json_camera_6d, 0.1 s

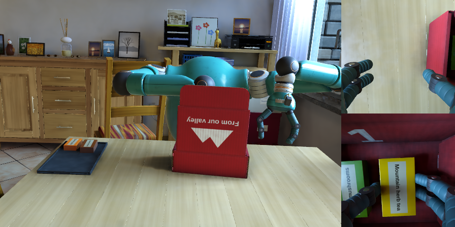R 93 143 1070, -7 100 4, -99 -7 10, 45, tips 0 -31 145, 12 31 147, -12 31 146. L 346 77 1062, -17 99 -1, -98 -16 10, 74, tips 0 46 145, 12 -45 146, -12 -45 146. Base. Camera 422, 3 -97 -24
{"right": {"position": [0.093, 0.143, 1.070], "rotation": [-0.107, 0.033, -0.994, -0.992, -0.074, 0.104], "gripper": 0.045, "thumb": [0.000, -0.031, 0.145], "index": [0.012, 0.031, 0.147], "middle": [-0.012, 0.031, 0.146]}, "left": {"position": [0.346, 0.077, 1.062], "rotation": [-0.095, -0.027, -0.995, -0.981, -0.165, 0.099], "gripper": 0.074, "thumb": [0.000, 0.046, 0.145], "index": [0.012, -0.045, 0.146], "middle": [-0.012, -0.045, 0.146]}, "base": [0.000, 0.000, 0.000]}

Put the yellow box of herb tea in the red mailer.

{"right": {"position": [0.093, 0.150, 1.071], "rotation": [-0.106, 0.032, -0.994, -0.992, -0.073, 0.104], "gripper": 0.030, "thumb": [0.000, -0.022, 0.143], "index": [0.012, 0.022, 0.145], "middle": [-0.012, 0.024, 0.145]}, "left": {"position": [0.346, 0.077, 1.062], "rotation": [-0.095, -0.027, -0.995, -0.981, -0.164, 0.099], "gripper": 0.074, "thumb": [0.000, 0.046, 0.145], "index": [0.012, -0.045, 0.146], "middle": [-0.012, -0.045, 0.146]}, "base": [0.000, 0.000, 0.000]}
